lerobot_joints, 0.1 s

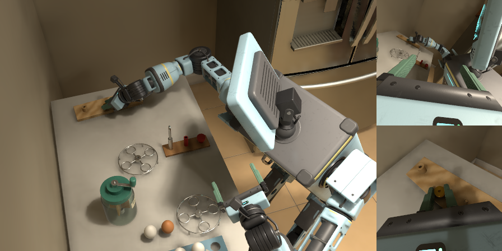R joints 144 111 -115 105 -145 59 69, 390 -760 36, 42 -65 -63, -85 -53 -1, 25. L joints 95 12 -14 105 -60 85 0, 409 44 368, -40 -91 -7, -86 35 36, 110. Torso joints 304. Base. Camera 954 520 1372, -42 -53 -74, -77 64 -1
{"right_j1.pos": 143.8, "right_j2.pos": 110.5, "right_j3.pos": -115.1, "right_j4.pos": 104.7, "right_j5.pos": -144.6, "right_j6.pos": 59.5, "right_j7.pos": 69.0, "right_grip.pos": 23, "left_j1.pos": 95.0, "left_j2.pos": 12.1, "left_j3.pos": -13.6, "left_j4.pos": 105.1, "left_j5.pos": -59.8, "left_j6.pos": 85.4, "left_j7.pos": -0.1, "left_grip.pos": 100, "t1.pos": 303.6, "forward.pos": 0.0, "left.pos": 0.0, "turn_left.pos": 0.0}

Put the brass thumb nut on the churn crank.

{"right_j1.pos": 143.7, "right_j2.pos": 110.5, "right_j3.pos": -114.4, "right_j4.pos": 104.9, "right_j5.pos": -144.2, "right_j6.pos": 60.1, "right_j7.pos": 68.6, "right_grip.pos": 0, "left_j1.pos": 95.0, "left_j2.pos": 12.1, "left_j3.pos": -13.6, "left_j4.pos": 105.1, "left_j5.pos": -59.8, "left_j6.pos": 85.4, "left_j7.pos": -0.1, "left_grip.pos": 100, "t1.pos": 303.6, "forward.pos": -0.1, "left.pos": 0.0, "turn_left.pos": 0.0}
